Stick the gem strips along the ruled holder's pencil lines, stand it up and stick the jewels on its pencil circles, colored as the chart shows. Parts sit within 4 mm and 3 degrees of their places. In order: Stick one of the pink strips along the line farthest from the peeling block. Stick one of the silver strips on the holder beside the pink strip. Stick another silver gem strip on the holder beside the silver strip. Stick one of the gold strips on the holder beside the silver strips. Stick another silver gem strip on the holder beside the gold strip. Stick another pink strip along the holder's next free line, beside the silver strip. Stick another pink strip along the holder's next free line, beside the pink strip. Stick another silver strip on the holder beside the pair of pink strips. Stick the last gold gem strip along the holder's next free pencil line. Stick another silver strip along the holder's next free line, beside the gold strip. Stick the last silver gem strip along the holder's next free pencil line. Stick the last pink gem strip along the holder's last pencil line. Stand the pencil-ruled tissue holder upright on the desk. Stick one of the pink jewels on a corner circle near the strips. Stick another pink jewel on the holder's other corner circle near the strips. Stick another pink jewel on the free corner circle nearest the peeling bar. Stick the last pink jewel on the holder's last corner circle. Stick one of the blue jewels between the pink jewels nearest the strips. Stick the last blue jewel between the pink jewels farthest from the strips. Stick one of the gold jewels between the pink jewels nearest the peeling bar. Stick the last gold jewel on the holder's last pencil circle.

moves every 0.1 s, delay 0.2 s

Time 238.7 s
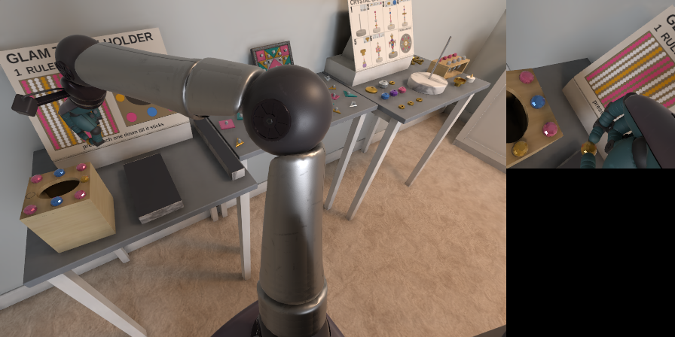C545 R402593358500600500414500551005t518532606i518560608m506545565r490541558l478541552e506539308

R452528453500490501500
R464526464500492501500
R475522475500494501500
R485516484
hold
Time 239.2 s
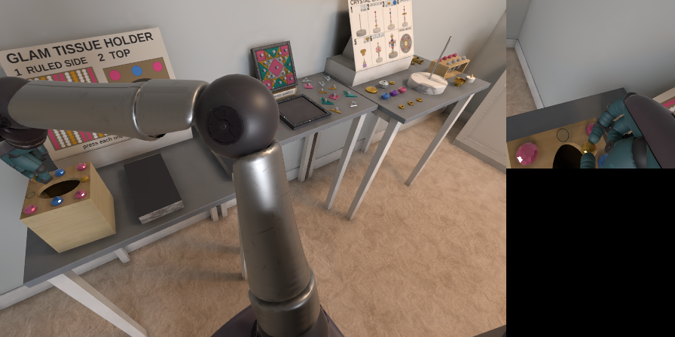C545 R380602338500600500407500538005t518532606i518560608m506545565r490541558l478541552e493543311

R498503496500499500500
hold
hold
hold
hold
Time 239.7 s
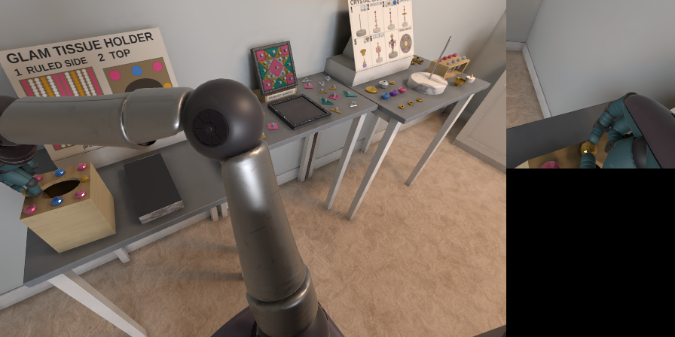C545 R376607334500600500406500535005t518532606i518560608m506545565r490541558l478541552e490544311

hold
R502498501
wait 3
R502499500
hold
hold
R501501499
R500503499
R500504499e499503505
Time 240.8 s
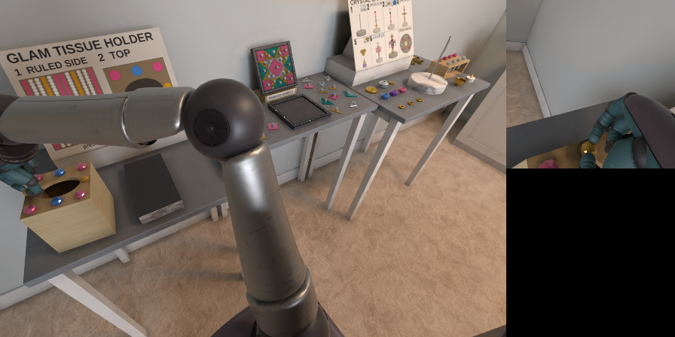C545 R376606334500600500406500535005t518532606i518560608m506545565r490541558l478541552e490544312

R501505500
R501504500
R501503500
R501503500
R502503500
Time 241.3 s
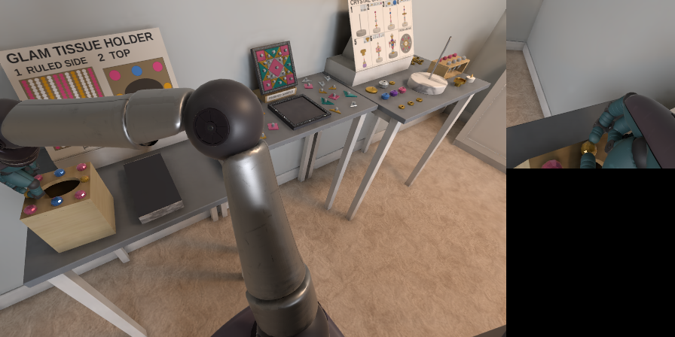C545 R376608334500600500406500535005t518532606i518560608m506545565r490541558l478541552e490545313

hold
hold
hold
R502500500t500502500i501497499
R502499500t500500501i500499500
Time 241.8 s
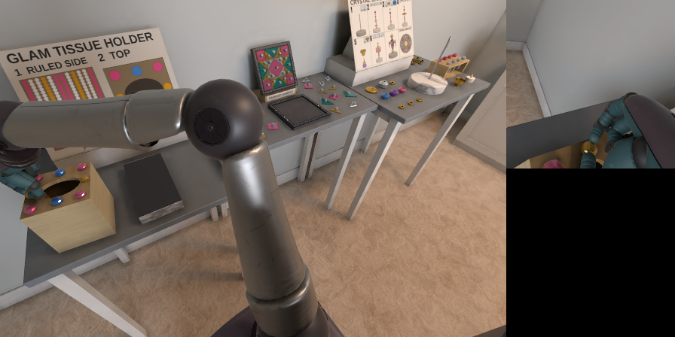C545 R375609334500600500406500535005t518532606i518560608m506545565r490541558l478541552e489545313

Rt500497501i500502500
R501498499t500495501i499505500
R501496499t499489499i499512499m500499502r500500502l500500502
R501493499t498485502i497520501m500499505l500500503
R501489500t498489502i498515502m500499507r500499506l500499503
R502486501t498492502m500500506l500500503
R506479504i500501500m500500504r500499504l501498503
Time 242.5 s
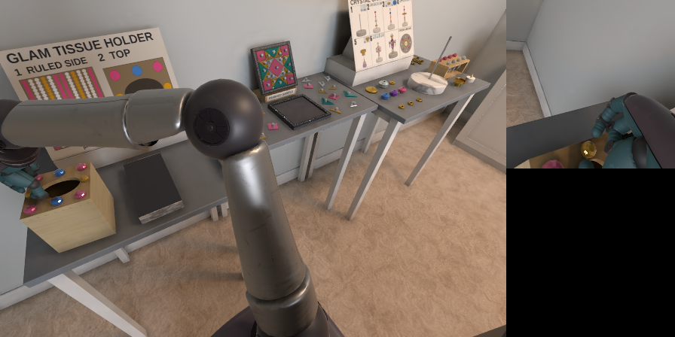C545 R376608334500600500406500535021t517522607i517572608m506544567r491541559l478541554e490545313

R512471510l501498503
R525463520t500499500m500500502r500500502l501499503
R537459530m500500501l500500502
R543463533
R541470531
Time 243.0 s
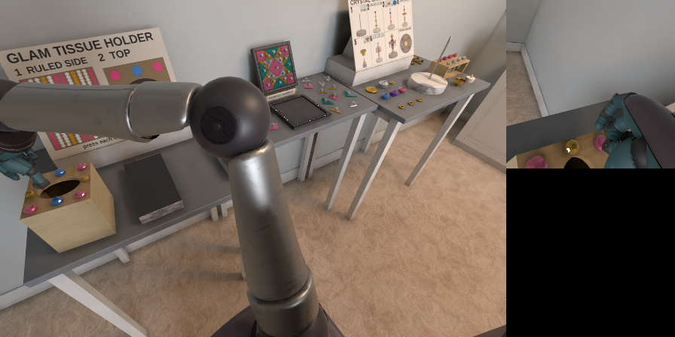C545 R378600337500600500406500535032t515514609i516580609m506543573r491540564l479539558e493543312

R533479524
R525486517
R516492511
hold
hold
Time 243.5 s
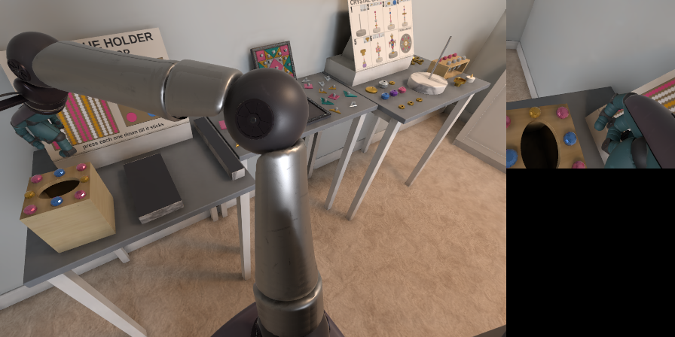C545 R392589348500600500406500535033t515514609i516580609m506543574r491540565l479539560e503540311

R502498500
hold
hold
hold
hold
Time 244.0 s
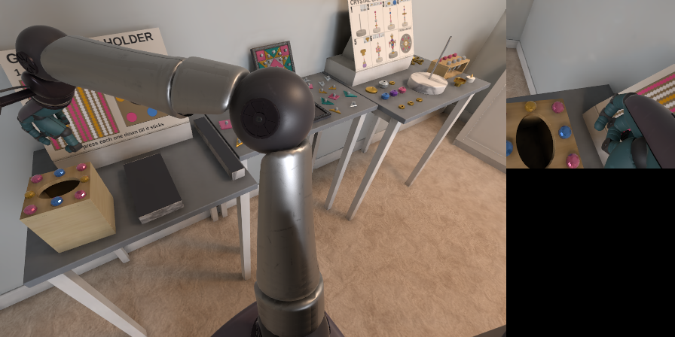C545 R394588350500600500406500535033t515514609i516580609m506543574r491540565l479539560e504540310

hold
hold
hold
hold
hold
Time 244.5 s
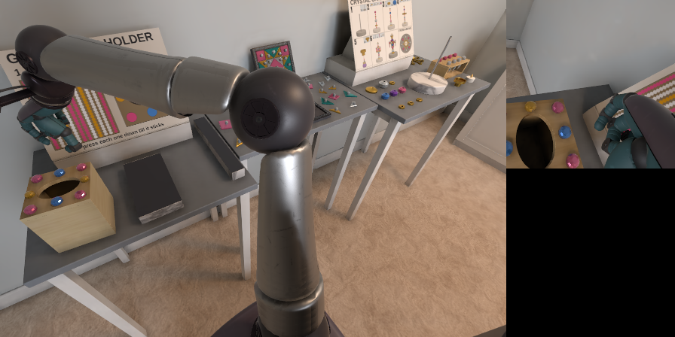C545 R394588350500600500406500535033t515514609i516580609m506543574r491540565l479539560e504540310

done
